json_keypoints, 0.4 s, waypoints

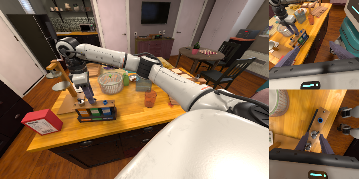R 547 -116 181, 0 0 -100, -93 36 0, 45. L 368 136 340, 2 -75 -66, -100 0 -3, 128. Base. Head -42 40. Camera 133 -57 533, 57 -52 -64, -67 -74 0
{"right": {"points": [547.0, -116.2, 301.4, 577.6, -128.2, 181.5, 516.7, -104.5, 181.3]}, "left": {"points": [365.0, 226.1, 419.1, 293.7, 135.7, 337.8, 441.6, 136.3, 342.0]}, "base": [0.0, 0.0, 0.000], "head": [-0.739, 0.699]}

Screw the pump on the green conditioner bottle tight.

{"right": {"points": [546.6, -115.7, 317.8, 578.9, -108.5, 197.9, 515.2, -123.0, 197.7]}, "left": {"points": [365.0, 226.0, 419.0, 293.7, 135.6, 337.8, 441.6, 136.3, 341.9]}, "base": [0.5, -0.1, 0.000], "head": [-0.738, 0.699]}
